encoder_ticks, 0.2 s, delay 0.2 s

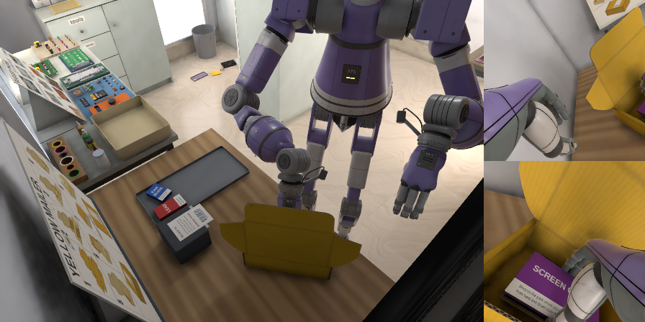R joints 52 26 -61 92 16 -65 52, 512 -60 56, 2 0 -100, 99 13 2, 75, tips 15 0 124, 21 90 126, 4 90 125, -13 89 122. L joints 33 32 -14 128 26 -87 22, 471 178 247, 20 -4 -98, -96 17 -21, 30, tips 15 -24 124, 21 -70 125, 4 -69 125, -13 -70 121. Torso joints 512. Base. Camera 1012 45 883, -64 -30 -71, -35 93 -8
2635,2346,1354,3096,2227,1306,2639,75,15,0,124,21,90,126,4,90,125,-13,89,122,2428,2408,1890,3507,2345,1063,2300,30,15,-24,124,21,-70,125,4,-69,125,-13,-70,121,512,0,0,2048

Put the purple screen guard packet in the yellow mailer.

2619,2329,1350,3039,2212,1355,2636,61,15,12,125,21,84,126,4,85,125,-13,88,122,2428,2408,1890,3507,2345,1063,2300,30,15,-25,124,21,-70,125,4,-69,125,-13,-70,121,512,0,0,2048
